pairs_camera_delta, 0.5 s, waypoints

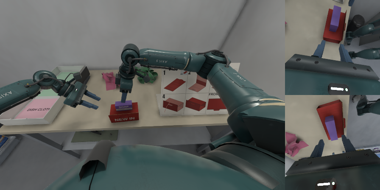R -96 2 479, -26 69 67, 11 71 -69, 58. L -236 40 487, 66 46 59, 11 71 -69, 46. Base. Head -20 46. Camera 508, 0 -70 -72

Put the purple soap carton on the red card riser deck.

done
